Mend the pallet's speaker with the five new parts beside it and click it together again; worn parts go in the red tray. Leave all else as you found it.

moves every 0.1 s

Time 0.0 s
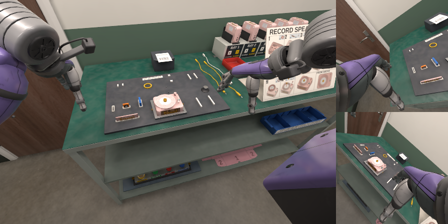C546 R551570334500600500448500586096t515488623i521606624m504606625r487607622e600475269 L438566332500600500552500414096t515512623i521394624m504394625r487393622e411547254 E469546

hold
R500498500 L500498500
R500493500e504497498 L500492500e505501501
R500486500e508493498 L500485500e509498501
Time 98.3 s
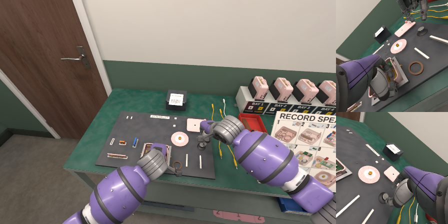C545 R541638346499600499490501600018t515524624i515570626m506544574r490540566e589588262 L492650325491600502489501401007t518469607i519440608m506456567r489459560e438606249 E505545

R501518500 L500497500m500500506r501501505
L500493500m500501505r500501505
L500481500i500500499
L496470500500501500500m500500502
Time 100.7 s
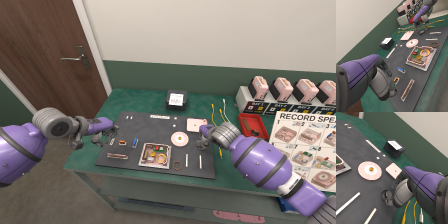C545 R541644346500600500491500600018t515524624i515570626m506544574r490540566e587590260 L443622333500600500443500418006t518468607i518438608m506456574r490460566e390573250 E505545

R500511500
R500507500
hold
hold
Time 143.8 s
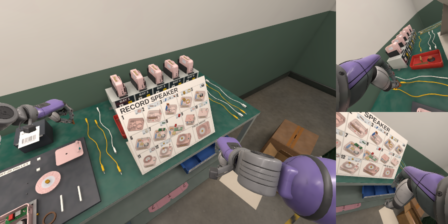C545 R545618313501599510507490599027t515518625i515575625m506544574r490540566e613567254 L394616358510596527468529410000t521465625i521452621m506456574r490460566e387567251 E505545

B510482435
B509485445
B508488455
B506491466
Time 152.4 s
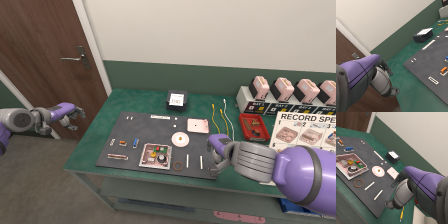C545 R540619316501600506487494599027t515518625i515575625m506544574r490540566e612566257 L405618354507597523472524407025t515481624i515425625m506456574r490460566e384563249 E505545

R482506511495478500500 L565513495489494502500
R484505510496481500500 L566513495489493502500i500499500
R490503506498488500500 L565513495489494503500
L566514495488494503500
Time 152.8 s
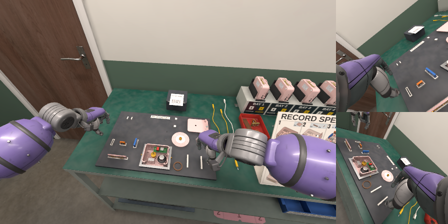C545 R534621319500600500462500592027t515518625i515575625m506544574r490540566e610565262 L435624351502600506481506402029t515483624i515423625m506456574r490460566e394575256 E505545

L565514495488494503500
L564515495489494502500
L554522496490496502500
L539529497493497502500
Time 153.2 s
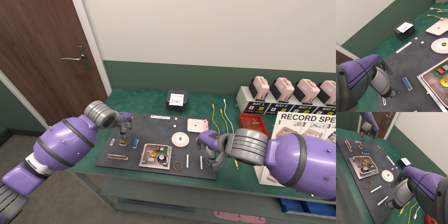C545 R534621319500600501462500592027t515518625i515575625m506544574r490540566e610565262 L457630350500600493488493401029t515484624i515423625m506456574r490460566e411586267 E505545

L520531498496498501500
L507528499
L500518500
hold
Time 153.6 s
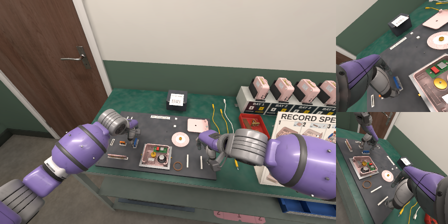C545 R534621319500600501462500592027t515518625i515575625m506544574r490540566e611565262 L462641349499599489490489401029t515484624i515423625m506456574r490460566e417590268 E505545

L500501500
hold
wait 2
L500504499500501500500
L501508499
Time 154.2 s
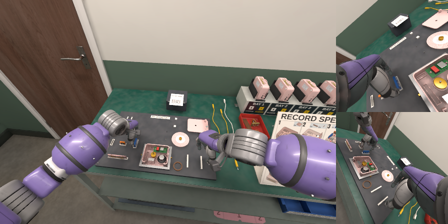C545 R534621319500600501462500592027t515518625i515575625m506544574r490540566e611565262 L462642349499599489489489401029t515484624i515423625m506456574r490460566e417590268 E505545

L501510499
L500509500
L500506500
hold
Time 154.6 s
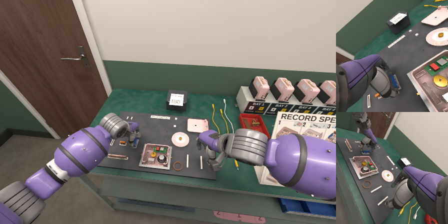C545 R534621319500600501462500592027t515518625i515575625m506544574r490540566e611565262 L462645349499599489489489401029t515484624i515423625m506456574r490460566e418591267 E505545

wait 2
Lt500495500i500505500
hold
Lt500495500i500505500
Lt500499500i500502500
Lt501493499i501507499r500500499
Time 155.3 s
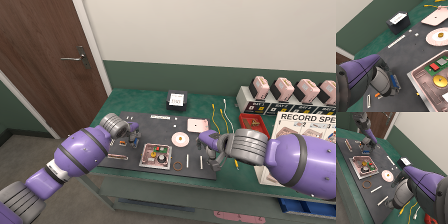C545 R534621319500600501462500592027t515518625i515575625m506544574r490540566e611565262 L462645349499599489489489401024t515480625i515427625m506456574r490460566e418591267 E505545

Lt501485497i502515497m500500497r500500497
Lt502479495i503521495
Lm500500497r500500497
L500499500t502478494i503522494m500500497r500500497
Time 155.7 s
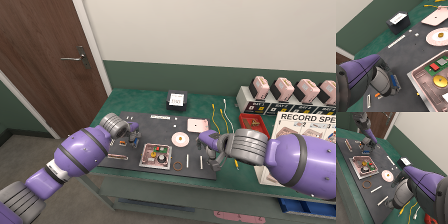C545 R534621319500600501462500592027t515518625i515575625m506544574r490540566e611565262 L462645349499599489489489401021t515478624i516428625m507456571r490460563e418591267 E505545

L500497500i502521494m500500497
L500494500m500500497r500500497
L500492500
L501485500m500500497r500499497
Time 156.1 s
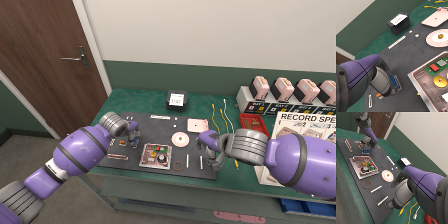C545 R534621319500600501462500592027t515518625i515575625m506544574r490540566e611565262 L462643349499599489489489401021t515478624i515428625m507456567r490460559e418591267 E505545

L501474499
L509472488m500500497r500499498
L523482472
L534495461
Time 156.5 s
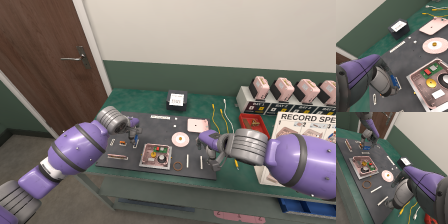C545 R534621319500600501462500592027t515518625i515575625m506544574r490540566e611565262 L466634344499599489489489401021t515478624i515428625m507456564r490458557e416591266 E505545

L536500460m500499499r500499499
L527508469
L514518483
L505520494
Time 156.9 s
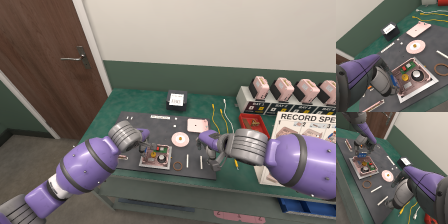C545 R534621319500600501462500592027t515518625i515575625m506544574r490540566e610565262 L477637331499599489489489401021t515478624i515428625m507455563r490457556e420595261 E505545

L501511499
L500503500500501500500
Lt500479494
hold
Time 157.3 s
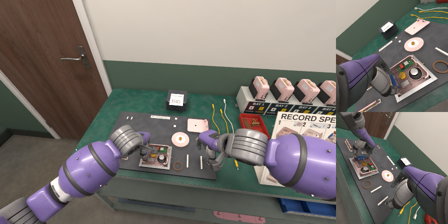C545 R534621319500600501462499592027t515518625i515575625m506544574r490540566e610565262 L478640331499599489488489401021t515478624i515428625m507455563r490457556e420596260 E505545

L500501501498500500500
L500503503496500499500
L500504503496500499500
L499504502
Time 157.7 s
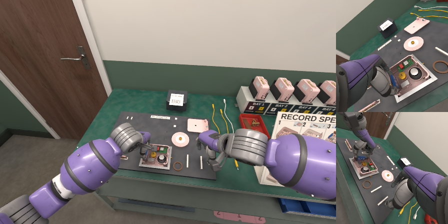C545 R534621319500600501462500592027t515518625i515575625m506544574r490540566e610565262 L478641332500599485488485402021t514478624i515428625m507455563r490457556e421596262 E505545

L500503500499500500500
L500502500t503479495
L500502500
L500502501
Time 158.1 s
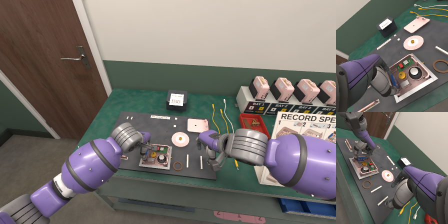C545 R534621319500600501462500592027t515518625i515575625m506544574r490540566e611565262 L477642332500599484488484402021t515478624i515428625m507455563r490457556e421596262 E505545

L500502501
L500502501
L500503500
L500503500
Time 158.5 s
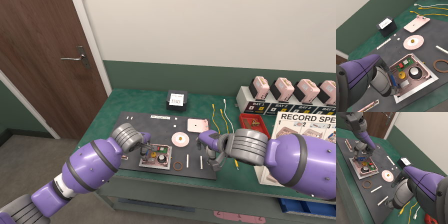C545 R534621319500600501462499592027t515518625i515575625m506544574r490540566e611565262 L477643332500599484488484402021t515478624i515429625m507455563r490457556e421596262 E505545

L500502500
L500501500
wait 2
L500500501t501489498i502511498
Lt500501500i500501500
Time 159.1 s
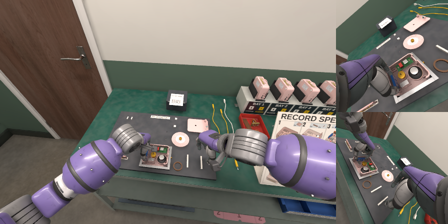C545 R534621319500600501462500592027t515518625i515575625m506544574r490540566e611565262 L477644332500599484488484402022t515479624i515429625m507455563r490457556e422596262 E505545

L500499502i500499500
L500498502t500501500i500498500
L500496501t500501500i500498500
L500494500t500502500i500497500
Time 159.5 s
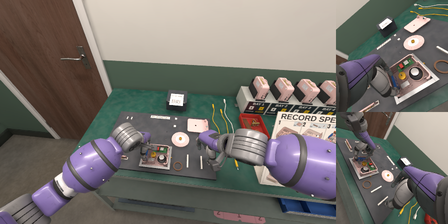C545 R534621319500600501462500592027t515518625i515575625m506544574r490540566e611565262 L477642332500599484488484402026t515481624i515426625m507455563r490457556e422596262 E505545

L500491500t500503500i500497500
L500490499m500501503r500501503
L500491496m500501506r500501505
L500494491i500499500m500500506r500501505
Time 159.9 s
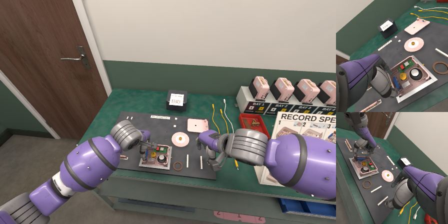C545 R534621319500600501462500592027t515518625i515575625m506544574r490540566e611565262 L478639331500599484488485402029t515484624i515424625m507456567r490458560e421595262 E505545

L499497483m500500506r500501505
L498499478m500501505r500501505
L498502482m500501504
L499504489
